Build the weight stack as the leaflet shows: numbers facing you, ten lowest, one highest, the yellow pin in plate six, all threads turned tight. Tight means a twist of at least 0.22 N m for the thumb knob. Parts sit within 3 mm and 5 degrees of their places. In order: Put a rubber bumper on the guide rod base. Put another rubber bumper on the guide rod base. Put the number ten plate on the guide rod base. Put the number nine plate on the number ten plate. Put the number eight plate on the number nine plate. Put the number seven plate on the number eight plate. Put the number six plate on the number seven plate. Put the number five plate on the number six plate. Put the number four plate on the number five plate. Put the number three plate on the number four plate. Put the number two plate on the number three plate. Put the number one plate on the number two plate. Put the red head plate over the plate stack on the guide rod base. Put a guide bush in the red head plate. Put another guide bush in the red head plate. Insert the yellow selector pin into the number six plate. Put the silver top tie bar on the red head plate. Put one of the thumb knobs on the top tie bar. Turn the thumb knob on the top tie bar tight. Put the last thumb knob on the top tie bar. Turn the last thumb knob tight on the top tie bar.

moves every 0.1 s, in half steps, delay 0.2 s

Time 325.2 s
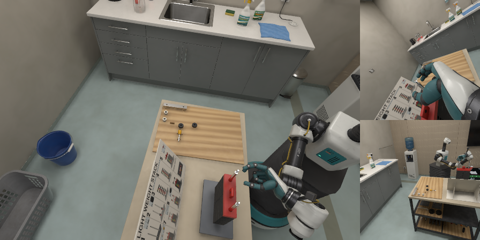C553 R574670316405529511512500599041t515519624i524576625m506575626r490540566l479539560e647720323

R430508583500474483500
R433528580501474484500
R437544579504474484500
R440552576504476484500
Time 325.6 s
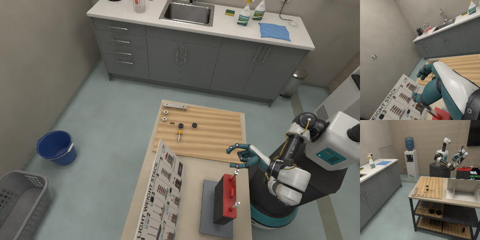C553 R560669333409542494493501600044t515517624i524576625m506577626r490540566l479539560e633720330

R440560573505476483500
R440562570505478483500
R441564566507480484500
R440564562508480483500
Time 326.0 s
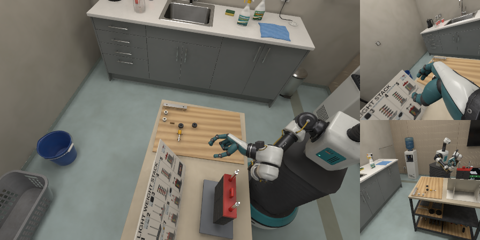C553 R547681348417552479476500597044t515517624i524576625m506577626r490540566l479539560e621728346

R437566559510482481500
R434564553510486481500
R431568550510488481500
R431566548508488483500
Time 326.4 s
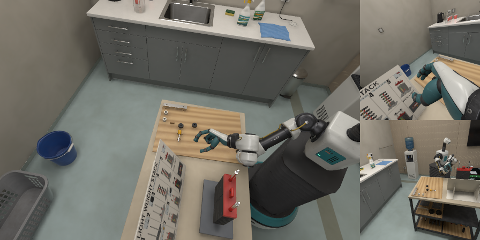C553 R534695360427563472463498593044t515517624i524576625m506577626r490540566l479539560e611735371

R431568548510488484500
R431570548510488484500
R431570548507488484500
R434570548507490484500
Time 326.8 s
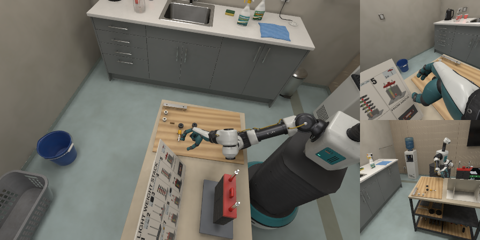C553 R520710370438573471454497589044t515517624i524576625m506577626r490540566l479539560e607735392

R437572550507490487500
R441570549507488487500
R447564546504488490500
R455554540503490491500
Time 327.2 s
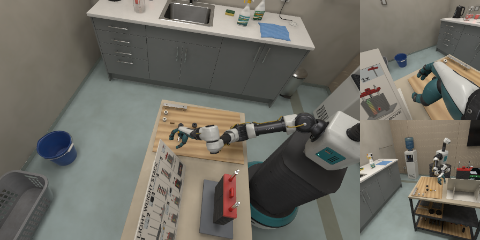C553 R507726380449581470447498585044t515517624i524576625m506577626r490540566l479539560e606732403

R468540530503494494500
R479526521501496496500
R492514511
hold
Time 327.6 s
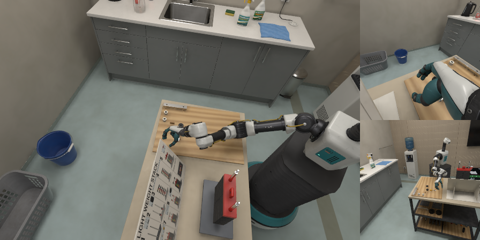C553 R498737387457585469441500581044t515517624i524576625m506577626r490540566l479539560e605729407

R501498501
hold
hold
hold
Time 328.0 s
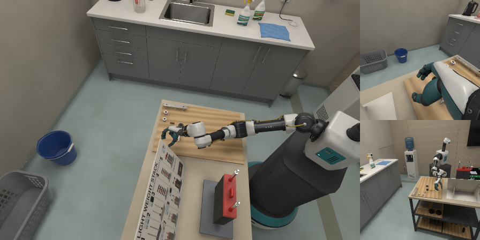C553 R497738388457585468441500581044t515517624i524576625m506577626r490540566l479539560e605729407

hold
R503496500
hold
R501496499
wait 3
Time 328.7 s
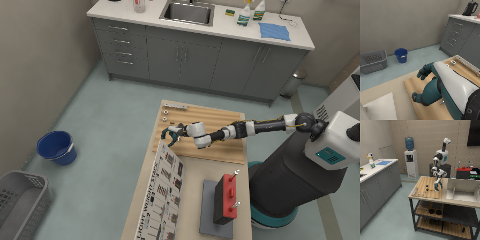C553 R497739388457585469441500581044t515517624i524576625m506577626r490540566l479539560e604729407

hold
Rt500495501i499506501m500494497
Rt500486502i496516502m499478484
Rt500477500i493524500m499468464
Rt500477498i494521498m500476457
Rt500484497i495512497m501490467
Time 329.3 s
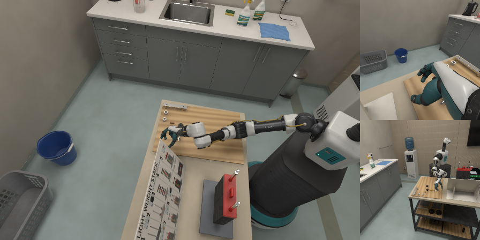C553 R497739388457585469441500581052t515508626i522588627m506561615r490540566l479539560e604729406

Ri497505498m501498487
Rm500500495
Rm500500498
B499499499
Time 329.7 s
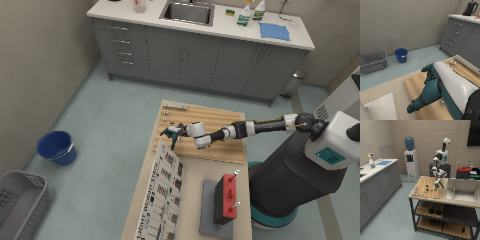C553 R497739388457585469441500581071t515488623i515604624m506543577r490540566l479539560e604729406

B496495497
B490489492
B483482487
B477476482
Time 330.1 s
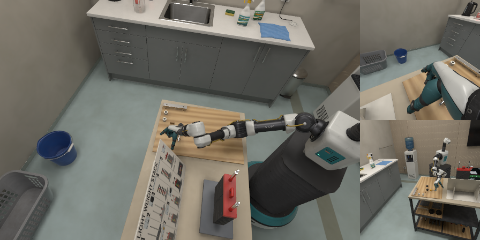C553 R497738390457585469441500581071t515488623i515604624m506544575r490540566l479539560e604729408

B473471479
B471469477
B470468476
B472469478
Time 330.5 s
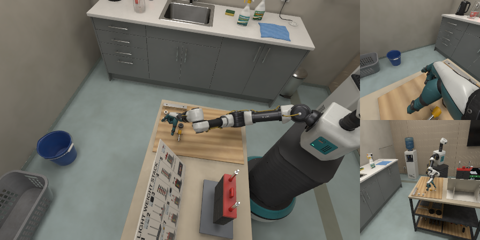C553 R497739418455585471446500584071t515488623i515604624m506544575r490540566l479539560e605729426

B474472480
B478477483
B484483487
B491489492
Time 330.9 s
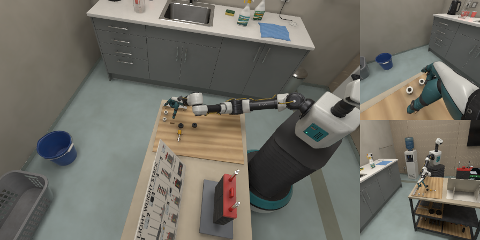C553 R499739448454585474451500587071t515488623i515604624m506544575r490540566l479539560e608729451

hold
hold
hold
hold
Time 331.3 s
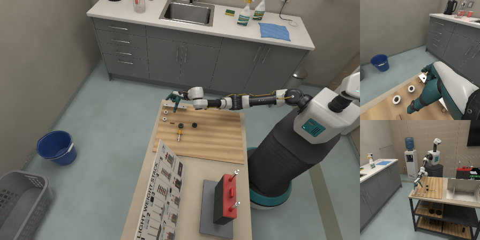C553 R500739458453585475453500588071t515488623i515604624m506544575r490540566l479539560e609729460

hold
R504496504
hold
hold
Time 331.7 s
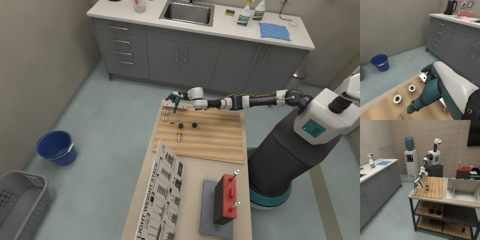C553 R500739457453585475453500588071t515488623i515604624m506544575r490540566l479539560e609729460

R501512504t500503501i500497501
R500528508t500511501i500488501
R500536508i500488501
R500526506t500513500i500490499
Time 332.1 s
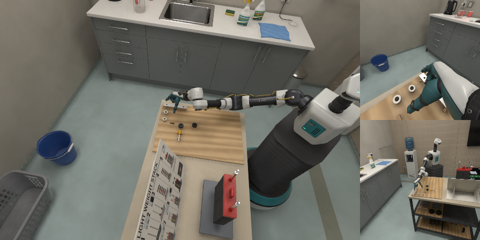C553 R500741458453585475453500588068t515489623i515602625m506544575r490540566l479539560e610729460

R500514503t500511500i500491500
Rt500513500i500489500
Rt500513500i500488500
Rt500505500i500497500m500500499
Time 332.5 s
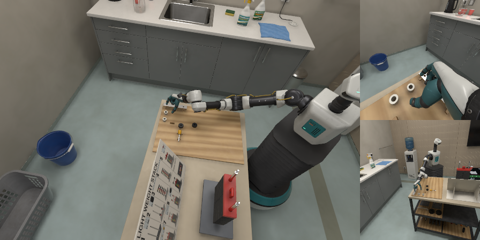C553 R499746459453585475453500588044t515506624i515586626m506544575r490540566l479539560e611731461

Rt501514498i501487498m500500497r500500498l500501498
Rt500502500i500498500m501500500r499500500l500501500
Rt500499500i500499500m500500501r500500501
R501502499t500497501r500500501l500500501
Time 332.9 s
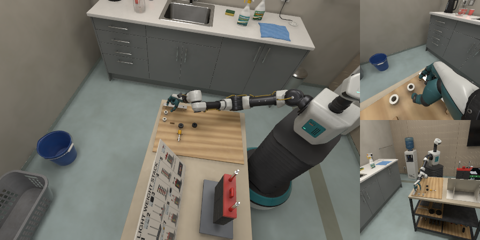C553 R499746459453585475453500588024t515519624i515573625m506544573r490540565l479539559e611731461

R496512496i500502500
R490522493
R486526492
R487526493
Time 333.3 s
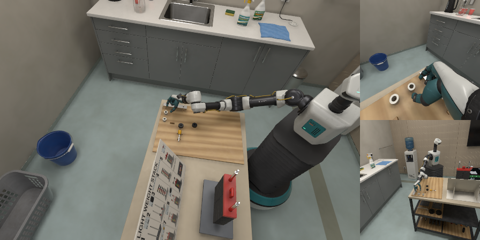C553 R498748458453585475453500588028t515517624i515576625m506544574r490540566l479539559e611731460

R490524493
R490518493
R493514493
R496508496
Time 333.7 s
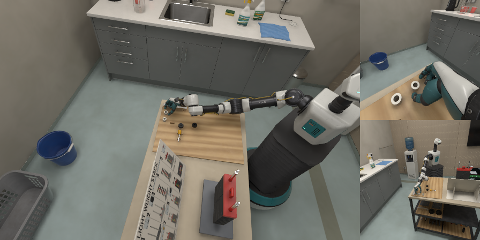C553 R495754457453585475453500588028t515517624i515577625m506544574r490540566l479539559e609731455

R500502497
hold
hold
Rt500506500i500495500
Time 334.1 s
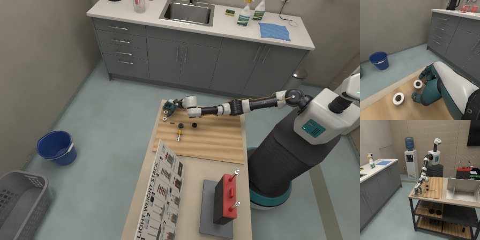C553 R493757456453585475453500588028t515517624i515577625m506544574r490540566l479539559e608731451

hold
hold
Rt500505500i500495500
Rt500504500
Rt500504500i500495500
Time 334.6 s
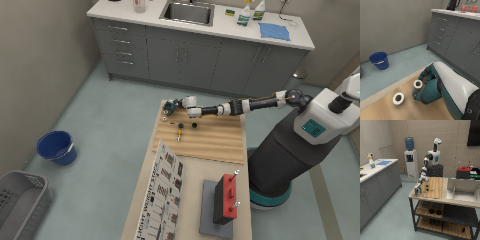C553 R493757456453585475453500588020t515523625i515572625m506544574r490540566l479539559e608731451

Rt500505500i500495500
Rt500505500i500495500
Rt500505500i500495500
Rt500502499i500497499
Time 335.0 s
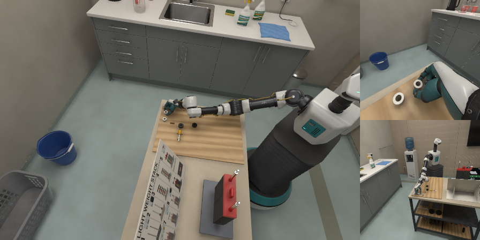C553 R493757456453585475453500588012t515528625i516566626m506544574r490540566l479539559e608731451

Rt500506498i500493498m500500498r500500499l500500499
Rt501511497i501490497m500500497r500500497l501500497
Rt501512497i501490497m500500497
Rt501512497i502489497m500500497r500500497
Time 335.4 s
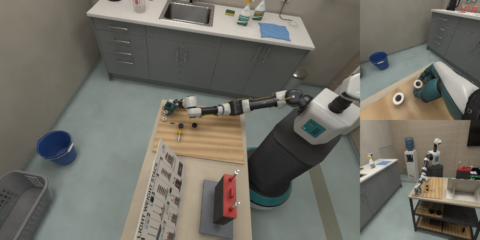C553 R493757456453585475453500588010t515529624i515565625m506544573r490540565l478539559e608731451

Rm500500497r500500497l501500498
Rm500500497l500500498
Rm500500497r500500497l500500498
R503492500m500500497r500500497l500500498
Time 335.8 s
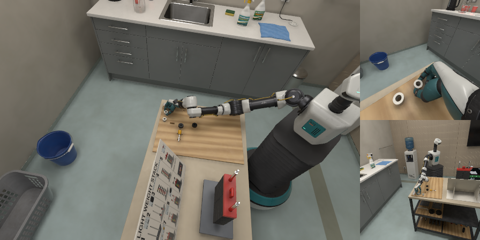C553 R493757456453585475453500588009t515530624i516564625m506544569r490540562l479539556e608731451

R504478501
R504458499500498500500m500500497r500501498l500501498
R507432490501496499500
R511414474501494499500
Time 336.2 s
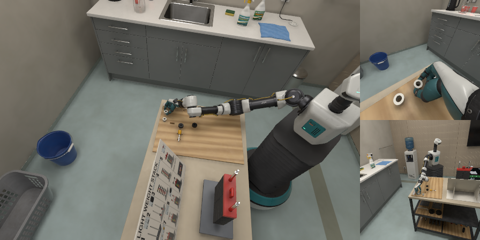C553 R493754456453585475453500588009t515530624i516564625m506544566r490540559l479540553e608731452

R521406453501490499500t502511497m500501498r500501499l500501499
R530414432501484499500
R536422418501480499500
R540428410501480499500r499501499l500501499
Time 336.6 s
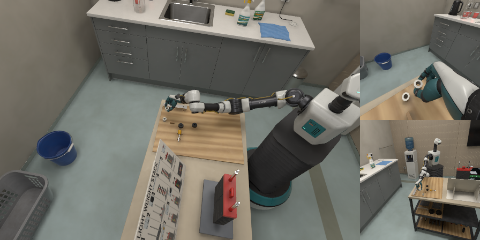C553 R496738449455585473448500585010t515530624i516565625m506545563r490541557l478541552e606728451

R541432406501478499500
R545436405499476499500
R547440406499476499500
R548440407500476500500
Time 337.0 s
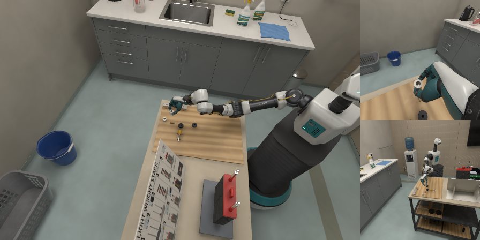C553 R504725431460586468436499577010t515530624i516565625m506545563r490542556l478542551e605728445

R548442407501476499500
R551442405500476497500
R551444405499476499500
R553444406497476500500
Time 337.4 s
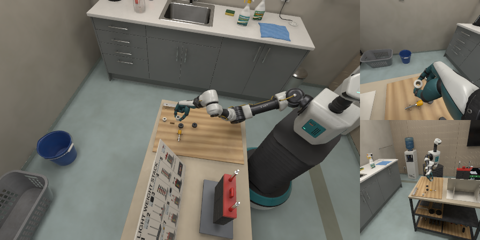C553 R513713411467586462424500565010t515530624i516565625m506545563r490542556l478542551e605728434

R554444407497474500500
R554444407500474500500
R555446409500476500500
R557446407499476499500
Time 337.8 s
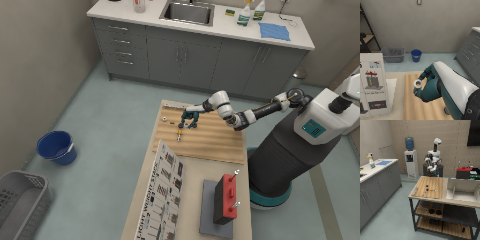C553 R524703392474586456414501551010t515530624i516565625m506545563r490542556l478542551e606724419

R557446407497474500500
R555446409499474501500
R555448409499476501500
R557446407500476500500
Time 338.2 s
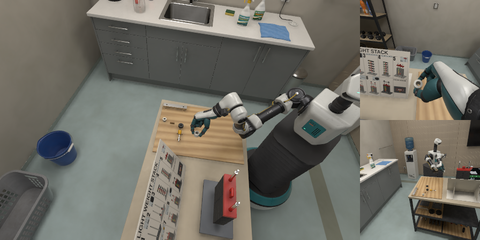C553 R535692373482586451406501535010t515530624i516565625m506545563r490542556l478542551e609718403

R558448409499476499500
R560448410497474500500
R560448410499474501500
R561448409499476501500
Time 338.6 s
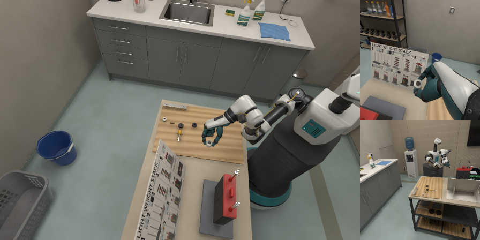C553 R547682354491585449402501519010t515530624i516565625m506545563r490542556l478542551e614710389

R562450410499476501500
R561454412499478501500
R554460422500480500500
R549466433500482500500
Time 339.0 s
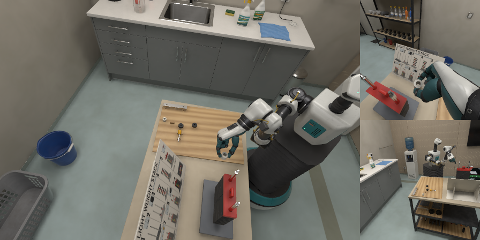C553 R559672335499585447400500501010t515530624i516565625m506545563r490542556l478542551e621701378

R535474453499488499500
R525482469497492500500
R514490483
hold
